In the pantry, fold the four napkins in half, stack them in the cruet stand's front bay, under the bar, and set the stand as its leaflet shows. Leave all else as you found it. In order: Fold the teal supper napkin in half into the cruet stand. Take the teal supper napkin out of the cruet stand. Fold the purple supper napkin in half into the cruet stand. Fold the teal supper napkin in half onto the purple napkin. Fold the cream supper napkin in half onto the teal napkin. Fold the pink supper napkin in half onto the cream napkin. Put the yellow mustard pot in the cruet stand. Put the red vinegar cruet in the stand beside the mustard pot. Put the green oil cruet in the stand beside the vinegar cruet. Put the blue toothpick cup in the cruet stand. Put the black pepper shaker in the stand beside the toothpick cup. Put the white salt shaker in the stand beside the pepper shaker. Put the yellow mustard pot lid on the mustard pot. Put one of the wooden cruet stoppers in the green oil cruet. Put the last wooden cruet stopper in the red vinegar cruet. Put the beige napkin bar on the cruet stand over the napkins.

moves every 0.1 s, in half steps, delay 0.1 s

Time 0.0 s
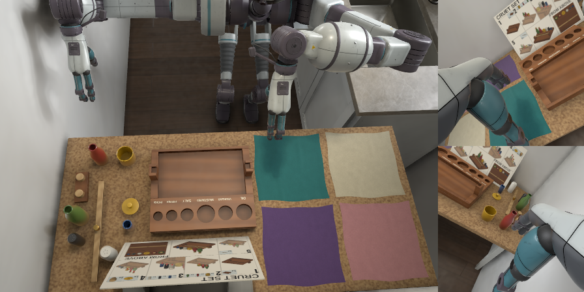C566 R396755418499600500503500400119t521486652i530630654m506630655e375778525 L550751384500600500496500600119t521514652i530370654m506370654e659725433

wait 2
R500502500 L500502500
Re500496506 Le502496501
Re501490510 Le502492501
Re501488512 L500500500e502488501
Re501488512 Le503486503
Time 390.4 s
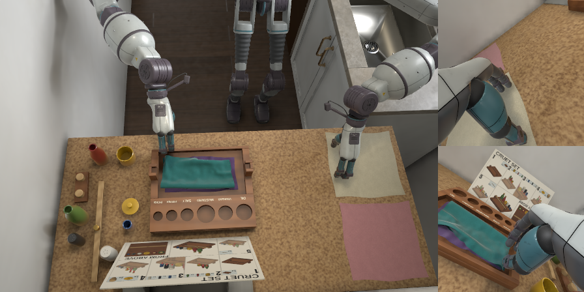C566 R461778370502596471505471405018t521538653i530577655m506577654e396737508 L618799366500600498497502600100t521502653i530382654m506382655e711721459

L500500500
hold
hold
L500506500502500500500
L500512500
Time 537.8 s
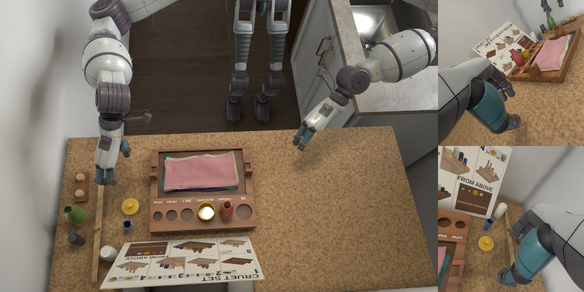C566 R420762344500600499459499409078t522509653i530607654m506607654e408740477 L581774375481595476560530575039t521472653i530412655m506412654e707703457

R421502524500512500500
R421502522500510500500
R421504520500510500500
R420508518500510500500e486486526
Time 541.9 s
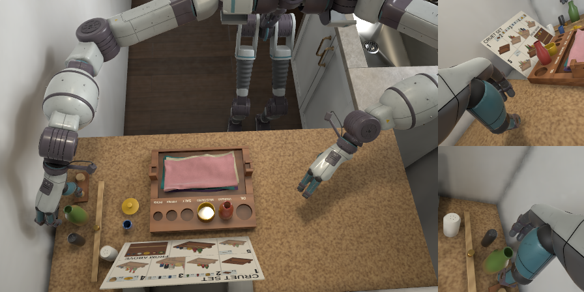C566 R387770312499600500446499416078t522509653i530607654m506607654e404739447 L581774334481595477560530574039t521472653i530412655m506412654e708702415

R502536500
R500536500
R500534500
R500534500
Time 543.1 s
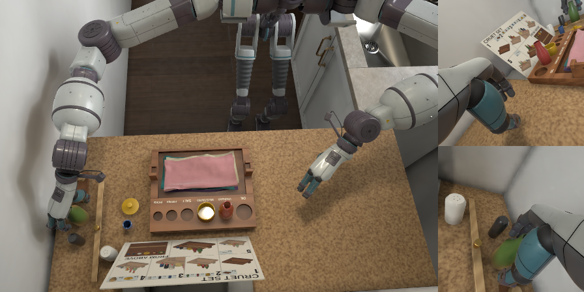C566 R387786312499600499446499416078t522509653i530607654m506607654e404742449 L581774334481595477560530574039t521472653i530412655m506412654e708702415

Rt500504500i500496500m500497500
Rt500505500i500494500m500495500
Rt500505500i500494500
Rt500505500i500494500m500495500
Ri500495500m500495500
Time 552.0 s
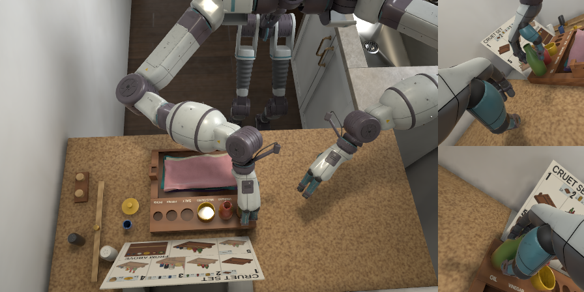C566 R528778316500600499502498400045t521528653i530593654m506594654e437758406 L581774334481595477560530574039t521472653i530412655m506412654e708702415

R500506500
R500508500
R500506500
R500506500
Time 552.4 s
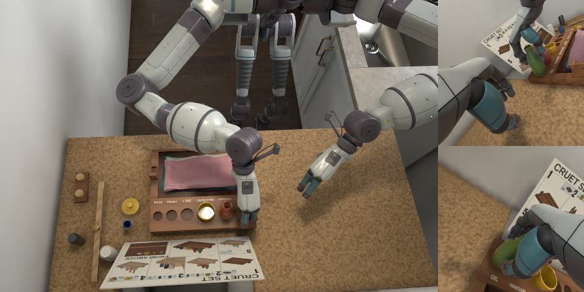C566 R528780316500600498502498400045t521528653i530593654m506594654e437759407 L581774334481595477560530574039t521472653i530412655m506412654e708702415

R500504500
R500506500
R500504500
R500506500
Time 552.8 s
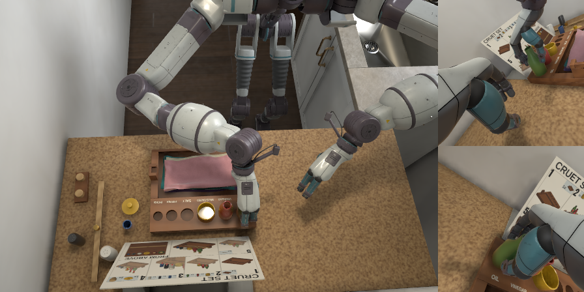C566 R528781316500600498502498400045t521528653i530593654m506594654e437759407 L581774334481595477560530574039t521472653i530412655m506412654e708702415

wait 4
R500500500
R500502500
hold
R500504502
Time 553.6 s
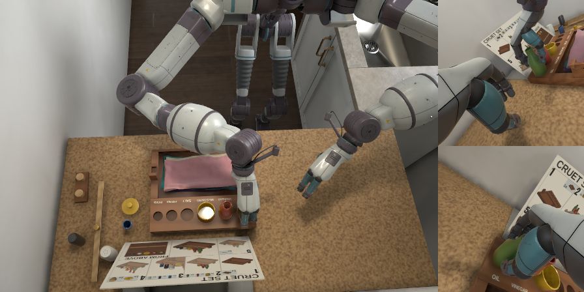C566 R528782316500600498502498400045t521528653i530593654m506594654e437760407 L581774334481595477560530574039t521472653i530412655m506412654e708702415

R500506502
R500498500
hold
hold
R500500500
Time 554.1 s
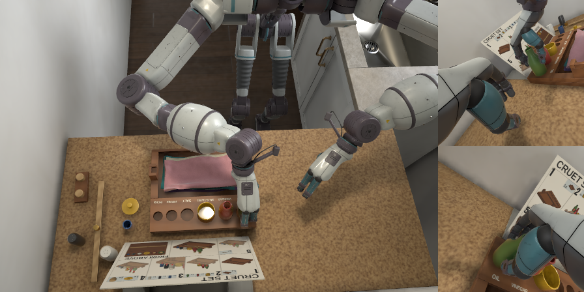C566 R528782316500600498502498400045t521528653i530593654m506594654e437760407 L581774334481595477560530574039t521472653i530412655m506412654e708702415

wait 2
Rt501512497i499493499m501494498
Rt500504500i500498500m500498500
Rt500499500i500501500m500501500
hold
Ri500501500m500501500
Rt500499500i500501500m500501500
Rt500497500i500503500m500503500
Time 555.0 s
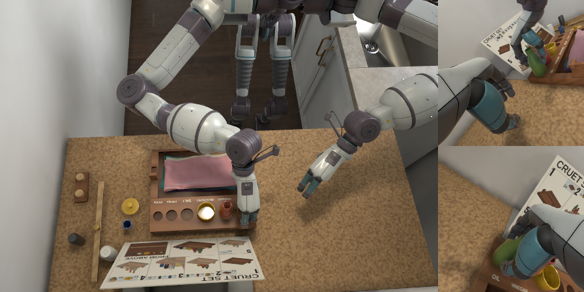C566 R528782316500600498502498400049t521526653i530595654m506596655e437760407 L581774334481595477560530574039t521472653i530412655m506412654e708702415

Rt500491500i500507500m500507500
Rt500488500i500510500m500509500
Rt500489500m500508500
Rm500503500
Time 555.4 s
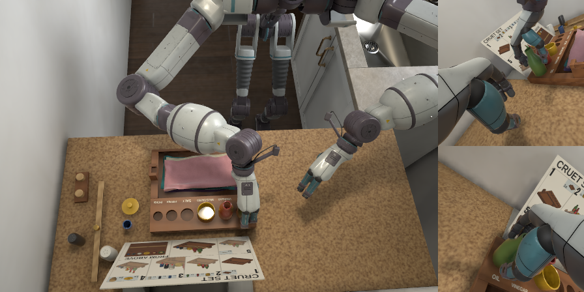C566 R528782316500600498502498400067t521517653i530604654m506604655e437760407 L581774334481595477560530574039t521472653i530412655m506412654e708702415

Ri499500500
Ri500498500m500498500
Ri500498500
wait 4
R500492500
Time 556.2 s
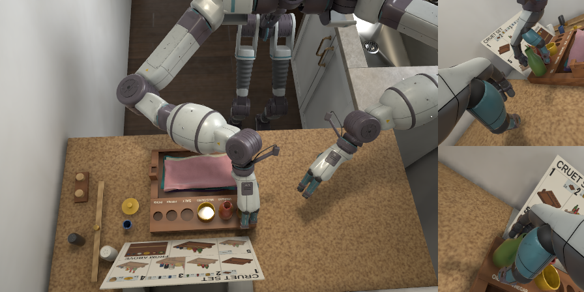C566 R528782316500600498502498400072t521512653i530604654m506604655e437760407 L581774334481595477560530574039t521472653i530412655m506412654e708702415

R500482500
R500468500
R500456500
R500438500
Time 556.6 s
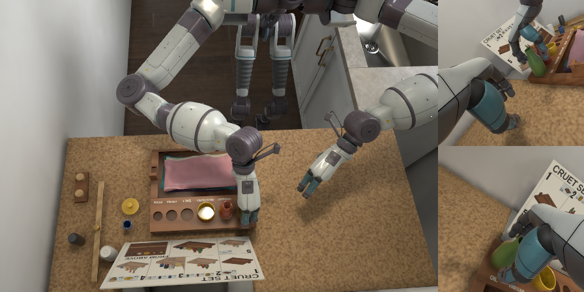C566 R528776316500600498502498400072t521512653i530604654m506604655e438757406 L581774334481595477560530574039t521472653i530412655m506412654e708702415

R496426501
R482428501
R465440499e482464502
R443460496
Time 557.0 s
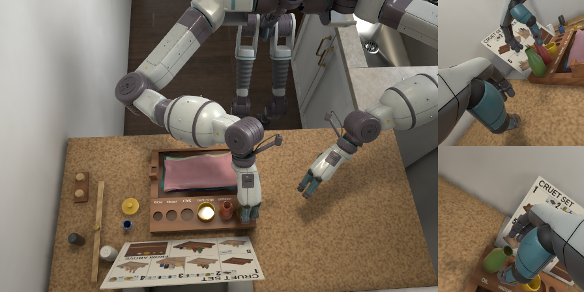C566 R525761316500600498502498400072t521512653i530604654m506604655e437751404 L581774334481595477560530574039t521472653i530412655m506412654e708703415

R428478491
R419490490502498501500
R418494488
R418496488
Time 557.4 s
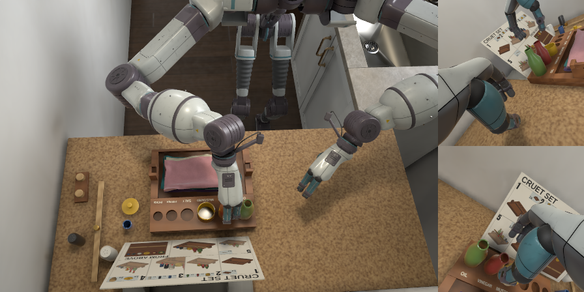C566 R509758314500600499503499400072t521512653i530604654m506604655e429748411 L581774334481595476560530574039t521472653i530412655m506412654e708703415

R418498488e461486541
R418498488
R418500488
R419510490
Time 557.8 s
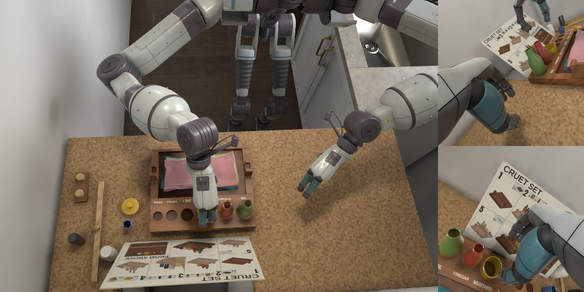C566 R491758312500600500503500400072t521512653i530604654m506604655e422746419 L581774334481595477560530574039t521472653i530412655m506412654e708702415

R420514487
R421518489
R423520489e472494538
R423526489e474494535
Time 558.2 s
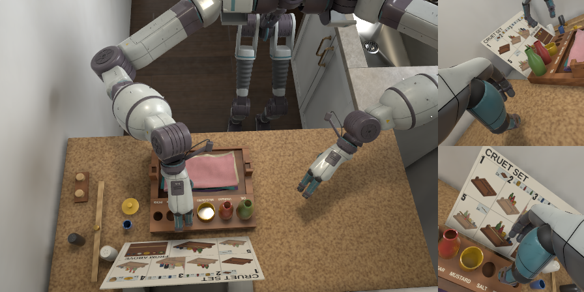C566 R475761310500600500503500400072t521512653i530604654m506604655e416745427 L581774334481595477560530574039t521472653i530412655m506412654e708702415

R423528489e476494535
R425530488e480502534
R425530488e485504529
R425534490e485502529
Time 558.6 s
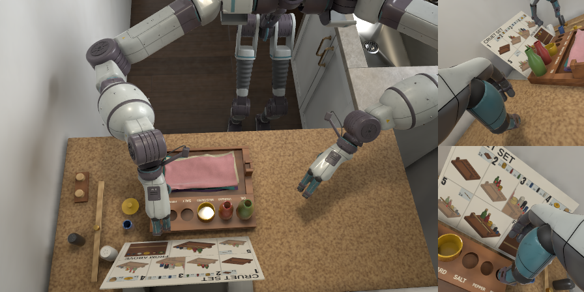C566 R459767307500600500503500400072t521512653i530604654m506604655e412745433 L581774334481595476560530574039t521472653i530412655m506412654e708702415

R425534490
R425532490
R425534490
R427534490
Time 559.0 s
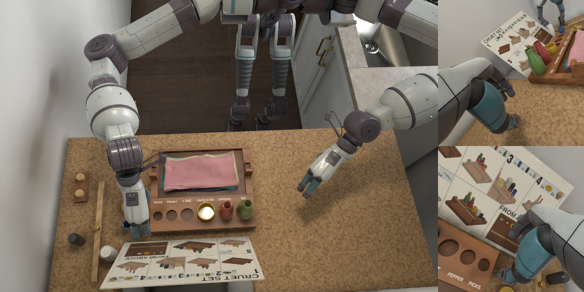C566 R443774306500600500503500400072t521512653i530604654m506604655e409746437 L581774334481595477560530574039t521472653i530412655m506412654e708702415

R430538491
R445536493
R460536498498502500500
R479530499
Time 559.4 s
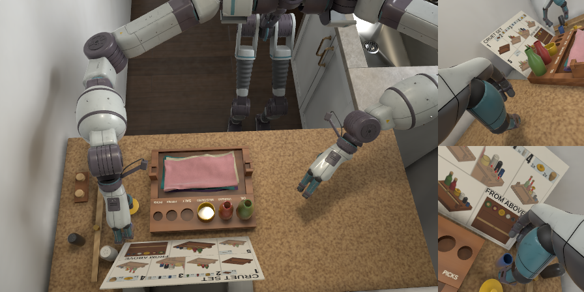C566 R431782304500600500503500400072t521512653i530604654m506604655e408747440 L581774334481595477560530574039t521472653i530412655m506412654e708702415

R489522499
R496512499
hold
hold
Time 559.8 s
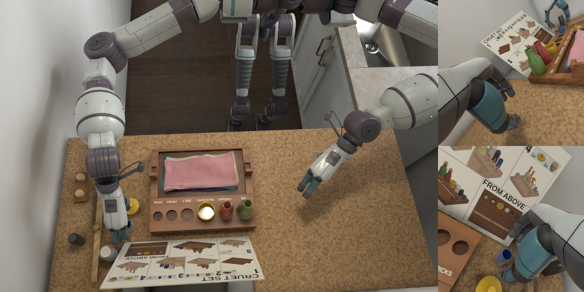C566 R429785304500600499502499400072t521512653i530604654m506604655e408748441 L581774334481595477560530574039t521472653i530412655m506412654e708702415

hold
R502506500t500503500i500496500m500496500
R502514500t500506500i500495500m500495500
R502522500t500509500i500495500m500495500e499500502
R500524500t500504500i500495500m500495500
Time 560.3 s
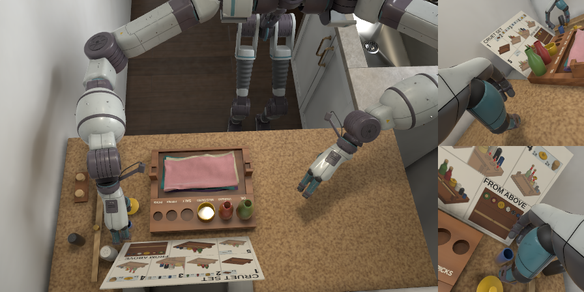C566 R430787304500600499502499400062t521517654i530600654m506600655e408748441 L581774334481595477560530574039t521472653i530412655m506412654e708702415

R500524500t500503500i500495500m500495500
R500524500t500500499i500499500m500499499
R501522498t500506499i500496500m500498499
R500518500t500501500i500498500m500499500
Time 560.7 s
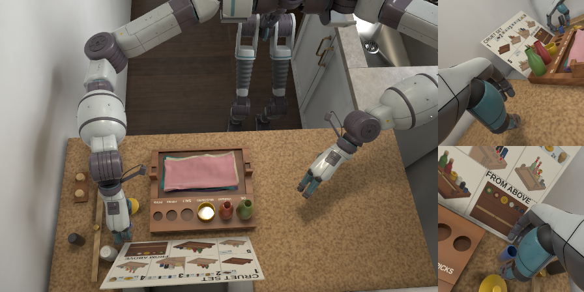C566 R429792304500600499502499400055t521521653i530596654m506596654e408749441 L581774334481595477560530574039t521472653i530412655m506412654e708702415

R500512500t500503500i500497500m500498500
Rt501509499i500494499m500496499
Rt500499500i500501500m500499500
Rt500497500i500502500
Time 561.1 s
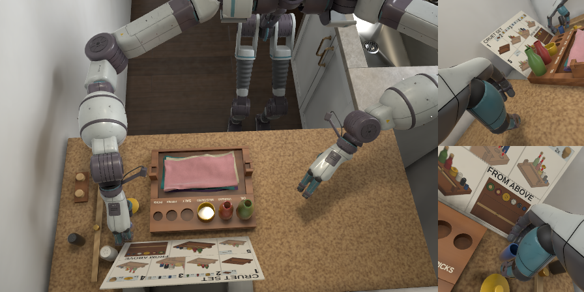C566 R429794304500600499502499400044t522527652i530591654m506593654e408750442 L581774334481595477560530574039t521472653i530412655m506412654e708702415

Rt499499501i500500501m500500501
Rt500504500i500496500m500496500
Rm500495500
Rt500505500i500495500m500495500
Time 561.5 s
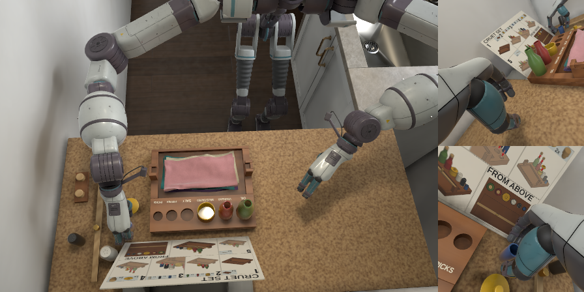C566 R429793304500600499502499400043t521527653i530590654m506590654e408750442 L581774334481595477560530574039t521472653i530412655m506412654e708702415

Ri500496500m500495500
Rt500503500i500496500m500495500
Rt500503500i500495500m500495500
Rt500504500m500495500
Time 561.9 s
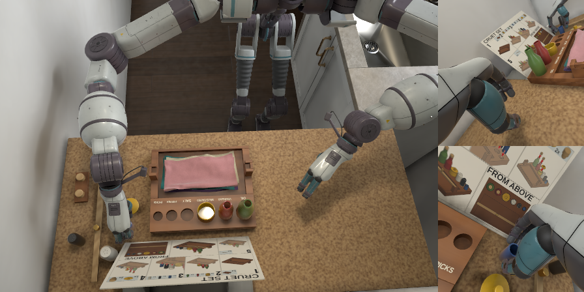C566 R429793304500600499502499400034t522530653i530585654m506584654e408750442 L581774334481595477560530574039t521472653i530412655m506412654e708702415

Ri500496500m500495500
Rt500504500i500495500m500495500
Rt500504500i500495500m500495500
Rt500504500i500495500m500495500
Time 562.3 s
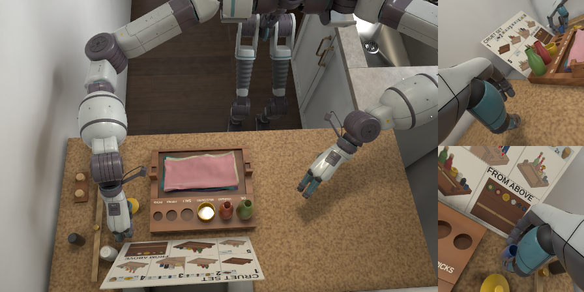C566 R429793304500600499502499400024t522534653i530579655m506578655e408750442 L581774334481595477560530574039t521472653i530412655m506412654e708702415

Rt500501500i500499500m500499500
Rt500507498i500496499m500499499
Rt501513496i500493497m500497498
Rt501514496i500492497
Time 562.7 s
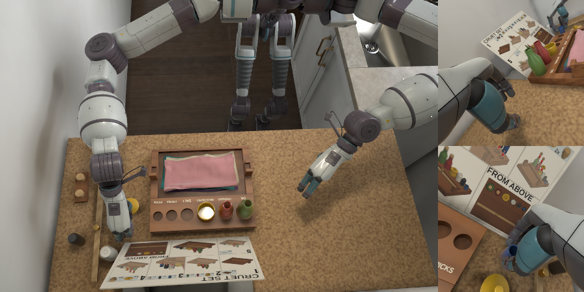C566 R429793304500600499502499400022t522536653i530578655m506578654e408750442 L581774334481595477560530574039t521472653i530412655m506412654e708702415

Rt500509498i500494498
Rm501496499
hold
Ri499494499
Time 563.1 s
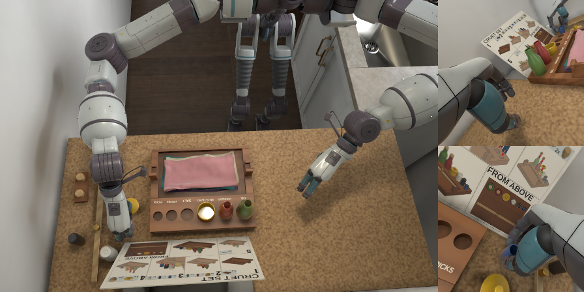C566 R429793304500600499502499400021t522536653i530578654m506578655e408750442 L581774334481595477560530574039t521472653i530412655m506412654e708702415

hold
R500498500
R500494500
R500488500
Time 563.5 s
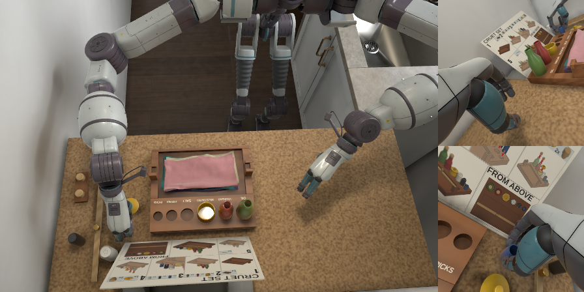C566 R429793304500600499502499400021t521536653i530578655m506578655e408750442 L581774334481595477560530574039t521472653i530412655m506412654e708702415

R500480500500498498500
R502474500
R504464501
R509458502
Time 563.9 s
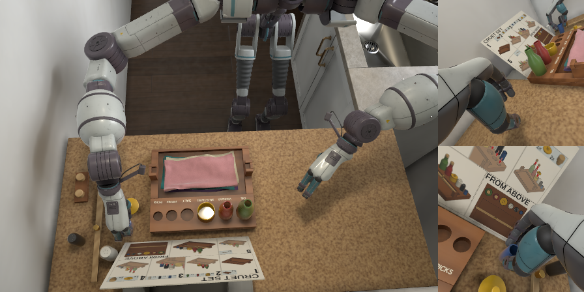C566 R430788304500600499503499400021t521536653i530578655m506578655e408748441 L581774334481595477560530574039t521472653i530412655m506412654e708702415

R517456504
R527462508
R534472510
R538482513
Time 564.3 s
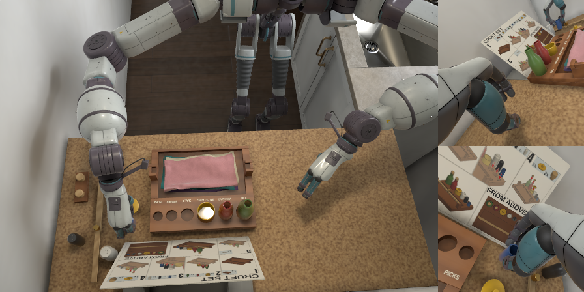C566 R435780305500600499503499400021t521536653i530578655m506578655e408747441 L581774334481595477560530574039t521472653i530412655m506412654e708702415

R543490514
R543494516e497494503
R544498518t501509498m500495498
R544498518t502511498i500493498
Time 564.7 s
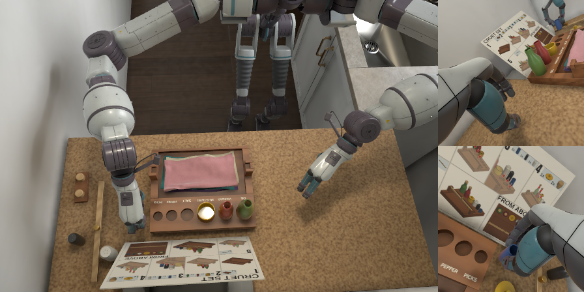C566 R444779308500600499503499400021t521536653i530578655m506578655e407746441 L581774334481595477560530574039t521472653i530412655m506412654e708703415

R544502518t502512498i500492498
R541506514t501514497i500491497m500494498
R532514511t501511497i499493498m500495498
R520520505t500509497i499494498
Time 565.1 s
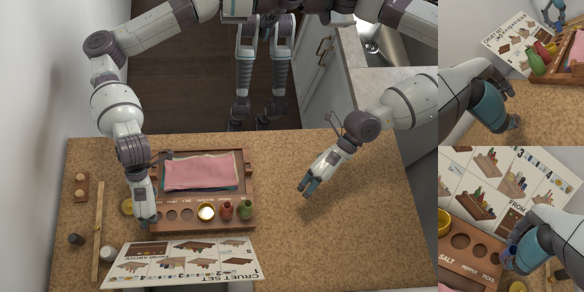C566 R452780311500600499503499400020t522536653i530577655m506577654e408747442 L581774334481595477560530574039t521472653i530412655m506412654e708703415

R511520503m500496498
R506514500t500509498
hold
hold
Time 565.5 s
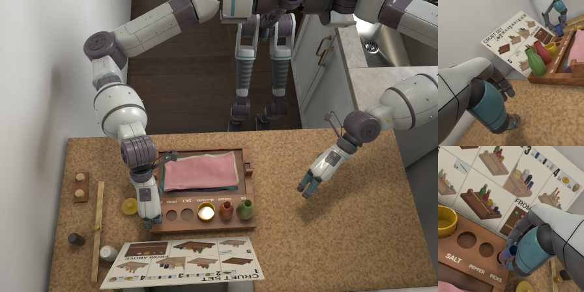C566 R454783312500600499503499400021t522535653i530577654m505577654e408748442 L581774334481595477560530574039t521472653i530412655m506412654e708703415

hold
R500502500
hold
R501504498
R501506498
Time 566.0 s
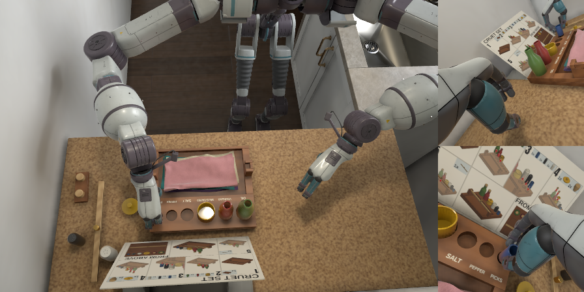C566 R454783312500600499503499400021t522535653i530577654m505577654e408748442 L581774334481595477560530574039t521472653i530412655m506412654e708703415

R500508500
R500508502
R500506500
R500506500
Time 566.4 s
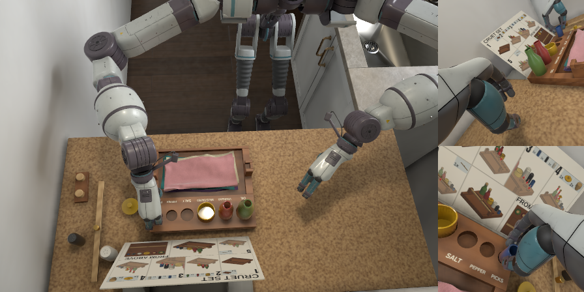C566 R454785312501600499503499400021t522535653i530577654m505577654e408749442 L581774334481595477560530574039t521472653i530412655m506412654e708703415

R500508500
R500508500
R500506500
R500506500
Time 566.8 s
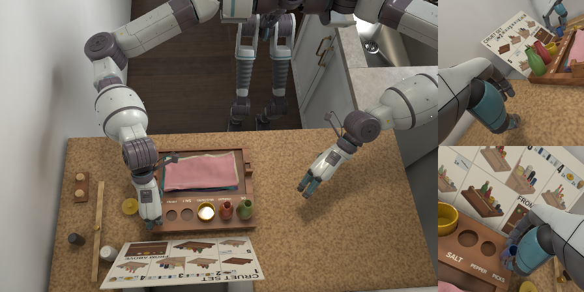C566 R454786311500600499503499400021t522535653i530577654m505577654e408749442 L581774334481595477560530574039t521472653i530412655m506412654e708703415

R500506500
R500506500
R500506500
R500506500
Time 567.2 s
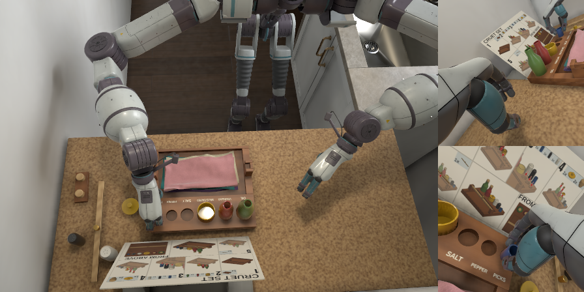C566 R454787311500600499503499400021t522535653i530577654m505577654e408750442 L581774334481595477560530574039t521472653i530412655m506412654e708703415

R500506500
R500506500
hold
hold
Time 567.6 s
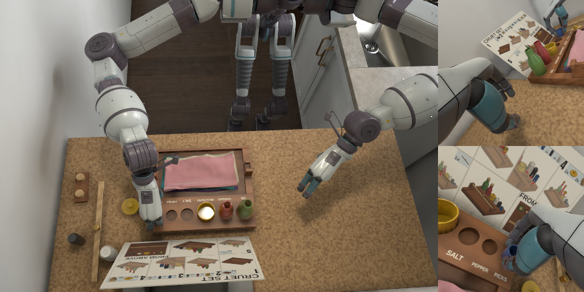C566 R454789311500600499503499400021t522535653i530577654m505577654e408750442 L581774334481595477560530574039t521472653i530412655m506412654e708703415

Rt500508498i500496499m501498499
Rt500503500i500499500m500499500
Rt500499500i500501500m499500500
Rm499500500
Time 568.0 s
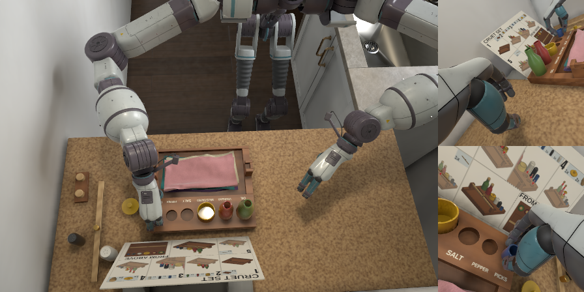C566 R454789311500600499503499400023t522534653i530578655m505577654e408750442 L581774334481595477560530574039t521472653i530412655m506412654e708703415

R500502500t500499500i500501500m500501500
Rt500499500
Rt500497500i500503500m501504500
Rt500494500i500509500m501509500
Rt500491500i500512500m501512500
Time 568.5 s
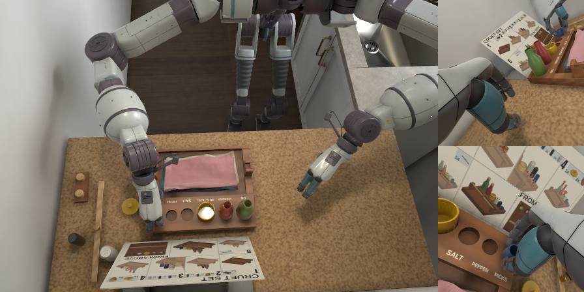C566 R454789311500600499503499400028t522532653i530580655m505580654e408750442 L581774334481595477560530574039t521472653i530412655m506412654e708703415

Rt500490500i500512500m500512500
Rt500489500i500510500m500511500
Rt500493500
Rt500497500
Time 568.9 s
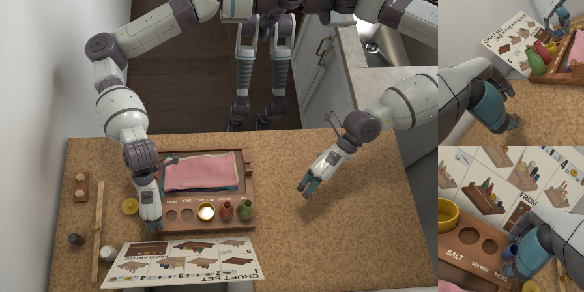C566 R454789312500600499503499400055t521520653i530595655m506595654e408750442 L581774334481595477560530574039t521472653i530412655m506412654e708703415

hold
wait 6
R500492500
R500484500
R500472500
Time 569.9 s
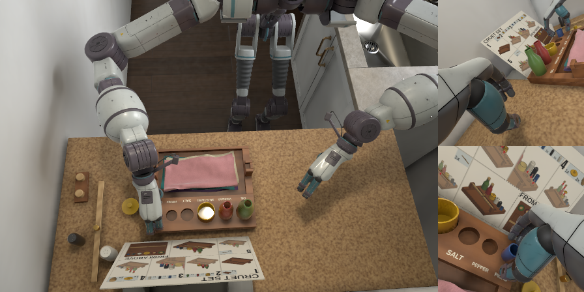C566 R454788311500600499503499400058t521519653i530597655m506597654e408750442 L581774334481595477560530574039t521472653i530412655m506412654e708703415

R498462500
R487452499500502500500e497478497
R473450499
R454460491500506500500
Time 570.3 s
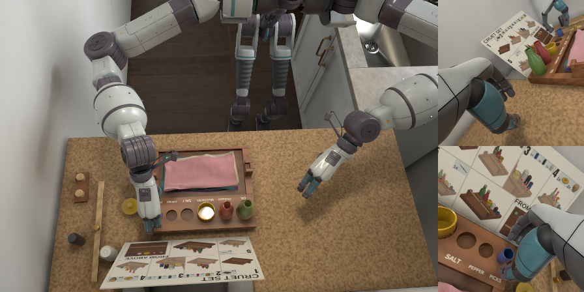C566 R452779311500600499502499400058t521519653i530597655m506597654e407746442 L581774334481595477560530574039t521472653i530412655m506412654e708702415

R440480484500508500500
R433488480500510500500
R433492478500510500500
R433494478500510502500
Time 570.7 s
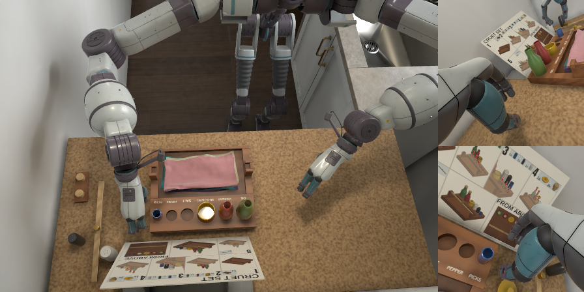C566 R440775308501600499496499400058t521519653i530597655m506597654e407745441 L581774334481595477560530574039t521472653i530412655m506412654e708702415

R433496478500510502500
R433496478500510502500
R434498477498510500500
R434500477498512500500e503494489
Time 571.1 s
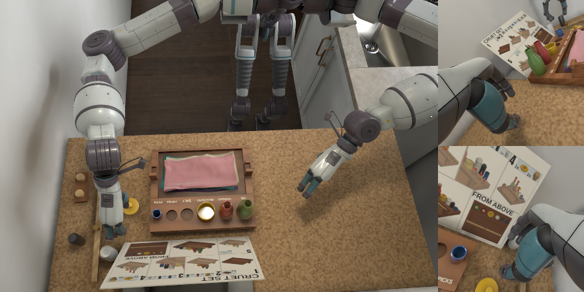C566 R426774304500600499489500401058t521519653i530597655m506597654e408745439 L581774334481595477560530574039t521472653i530412655m506412654e708702415

R432502476500512502500e505492486
R432502476500512502500
R434502475499512502500
R434502475499512502500
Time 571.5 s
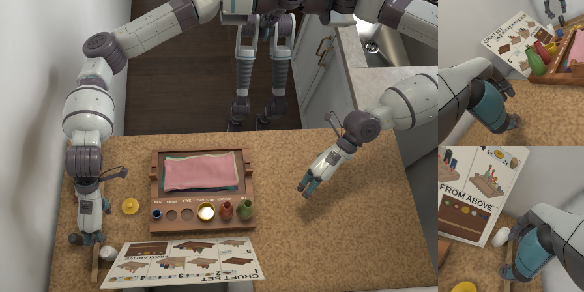C566 R411774299500600500481500402058t521519653i530597655m506597654e410744436 L581774334481595477560530574039t521472653i530412655m506412654e708703415

R434504475498512500500
R433508478498510500500
R435510479499508502500
R446514483
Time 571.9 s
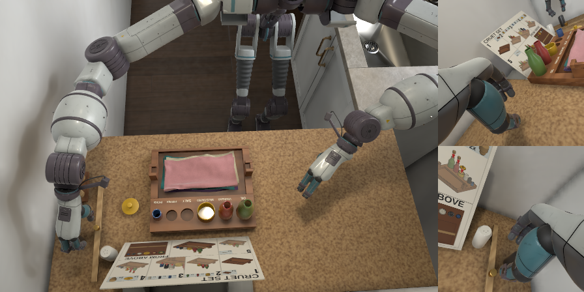C566 R397775295501600499473499404058t521519653i530597655m506597654e413744431 L581774334481595477560530574039t521472653i530412655m506412654e708703415

R459514486
R471514491
R483512496
R491506498
